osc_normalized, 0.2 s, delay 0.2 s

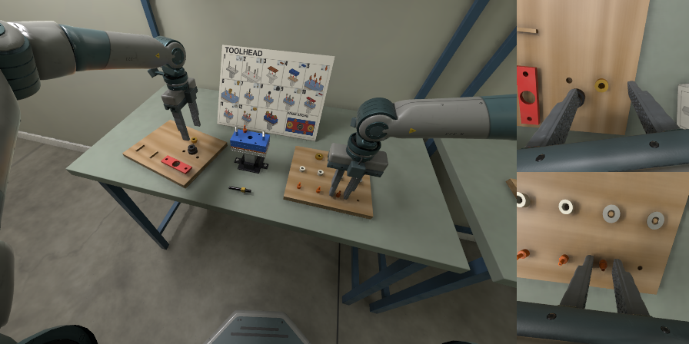R 502 -229 886, -1 0 -100, -24 -97 0, 30. L 740 267 924, 0 0 -100, 97 -23 -1, 76. Base. Head 2 49. Camera 134 2 1399, 65 2 -76, 3 -100 0

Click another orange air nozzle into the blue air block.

[0.000, 0.000, 0.000, 0.000, 0.000, 0.000, 0.53, 0.000, 0.000, 0.000, 0.000, 0.000, 0.000, -0.19, 0.000, 0.000, 0.000, 0.000, 0.000]
